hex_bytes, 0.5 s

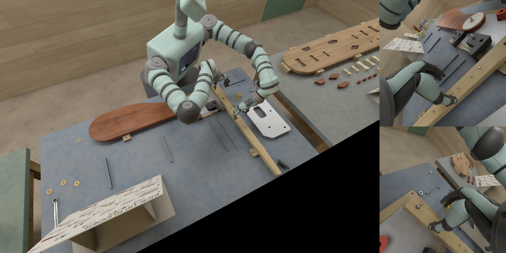R 157 757 730, 0 100 0, 90 0 43, 53, tips 13 6 105, 17 72 106, 3 72 106. L 246 758 531, 0 100 0, 91 1 41, 53, tips 13 -6 105, 18 -72 106, 3 -72 106. Base. Camera 845, -2 85 52, 100 3 0

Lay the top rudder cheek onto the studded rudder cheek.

7A87ED7E180080080054D7FF7EC80080081D80080081980082384B7EC7E28097AA5A17FF7EA801800800800800815800800800800
